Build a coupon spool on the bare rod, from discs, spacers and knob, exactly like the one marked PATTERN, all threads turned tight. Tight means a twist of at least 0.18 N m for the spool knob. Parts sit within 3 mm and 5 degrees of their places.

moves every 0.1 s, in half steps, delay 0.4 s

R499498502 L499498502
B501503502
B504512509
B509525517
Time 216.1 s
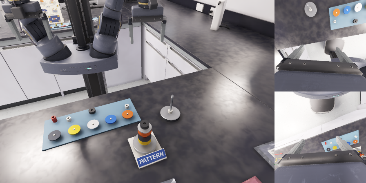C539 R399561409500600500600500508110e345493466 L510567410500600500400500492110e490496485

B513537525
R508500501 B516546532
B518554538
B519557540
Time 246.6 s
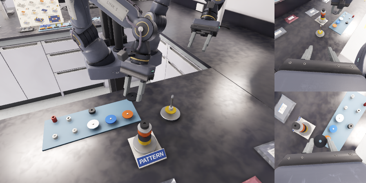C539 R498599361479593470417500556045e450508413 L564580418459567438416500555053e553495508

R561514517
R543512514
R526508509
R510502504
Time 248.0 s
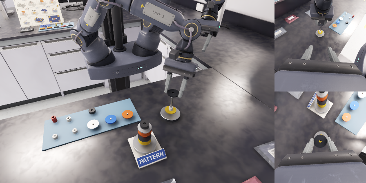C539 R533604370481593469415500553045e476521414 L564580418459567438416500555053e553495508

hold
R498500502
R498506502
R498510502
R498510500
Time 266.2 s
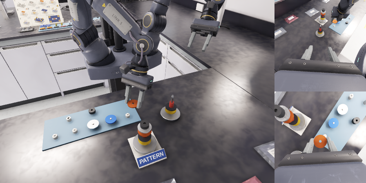C539 R497613368480593469415500552045e452509412 L564580418459567438416500555053e553495508

R584490506
R576506504
R556510505
R538508504
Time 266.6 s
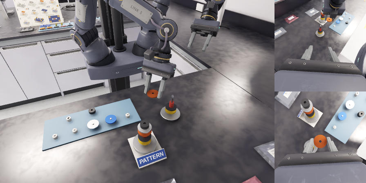C539 R516602369480593469415499552045e461512414 L564580418459567438416500555053e553495508

R518504501
hold
hold
hold
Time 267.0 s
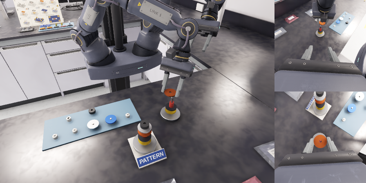C539 R532603370480593469415499552045e474519414 L564581418459567438416500555053e553495508

R496502502
R496506502
R498508500
R498510500
R498510502
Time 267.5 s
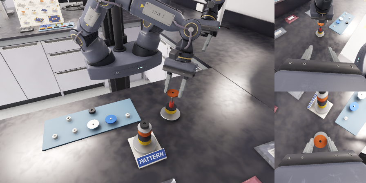C539 R533604370480593469415499552045e476521414 L564580418459567438416500555053e553495508

R496508502
hold
R498500500
hold
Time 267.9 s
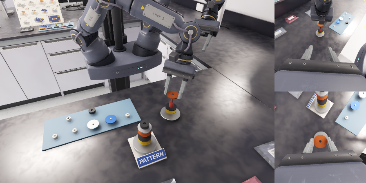C539 R533606370480593469415499552045e476522414 L564580418459567438416500555053e553495508

hold
R496516502
R496532502
R496536500
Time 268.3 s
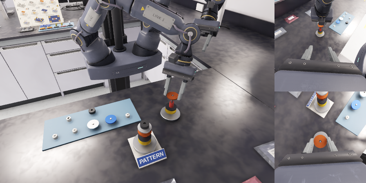C539 R533607370480593469415499552045e477522413 L564580418459567438416500555053e553495508

R498528500500500500510
R498514500
hold
hold
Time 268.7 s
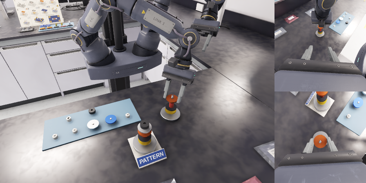C539 R533612370480593469415499552045e477523413 L564580418459567438416500555053e553495508

hold
hold
R498478502
R496454502500500498504
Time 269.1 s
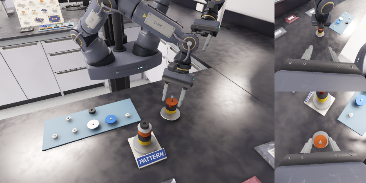C539 R533614370480593469415499552055e479525412 L564580418459567438416500555053e553495508

R486432501
R466424500500502500500
R428450497500504500500
R392480493500506500492
R371496492500506500500
